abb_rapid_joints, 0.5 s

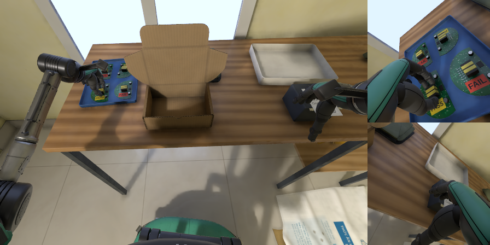R joints 7 68 -1 137 48 -78 44, 429 -272 909, -1 0 -100, 100 0 -1, 96, tips 15 -12 123, 21 106 124, 4 106 125, -13 107 122, -28 104 102. L joints 26 33 -3 93 21 -71 19, 584 385 802, 3 1 -100, -97 -26 -3, 24, tips 15 -26 124, 24 -65 125, 6 -65 126, -10 -40 66, -22 -39 60. Torso joints 226. Base. Head 6 47. Camera 140 8 1264, 56 7 -82, 10 -99 -1
T_ROB_R: MoveAbsJ [7.3,67.9,-1.0,136.9,47.8,-78.2,43.9], vmax, fine, tool0;
T_ROB_R: g_MoveTo 96.0;
T_ROB_R: Set_thumb [15.0,-12.1,123.0];
T_ROB_R: Set_index [21.1,105.7,124.2];
T_ROB_R: Set_middle [4.0,106.4,125.3];
T_ROB_R: Set_ring [-12.5,106.8,121.6];
T_ROB_R: Set_little [-28.2,104.4,102.2];
T_ROB_L: MoveAbsJ [25.6,32.7,-2.8,92.8,21.5,-71.3,18.9], vmax, fine, tool0;
T_ROB_L: g_MoveTo 23.8;
T_ROB_L: Set_thumb [15.1,-26.0,124.5];
T_ROB_L: Set_index [23.7,-64.9,125.5];
T_ROB_L: Set_middle [6.0,-64.7,125.8];
T_ROB_L: Set_ring [-10.0,-40.1,66.3];
T_ROB_L: Set_little [-21.6,-39.2,59.8];
Set_torso [225.6];
Set_base [0.0,0.0,0.0];
Set_head [5.8,47.0];

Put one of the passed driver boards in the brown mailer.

T_ROB_R: MoveAbsJ [7.2,67.9,-0.9,136.9,47.8,-78.2,43.9], vmax, fine, tool0;
T_ROB_R: Set_thumb [14.9,-12.0,123.1];
T_ROB_R: Set_index [21.1,105.6,124.2];
T_ROB_R: Set_middle [3.9,106.3,125.3];
T_ROB_R: Set_ring [-12.6,106.7,121.6];
T_ROB_R: Set_little [-28.2,104.3,102.2];
T_ROB_L: MoveAbsJ [27.7,33.7,-2.1,95.5,22.7,-76.0,19.0], vmax, fine, tool0;
T_ROB_L: g_MoveTo 6.4;
T_ROB_L: Set_thumb [16.8,-45.1,118.5];
T_ROB_L: Set_index [22.8,-57.5,122.7];
T_ROB_L: Set_middle [6.0,-54.9,121.8];
T_ROB_L: Set_ring [-10.0,-40.1,63.3];
T_ROB_L: Set_little [-20.5,-39.2,56.4];
Set_base [0.1,0.0,0.0];
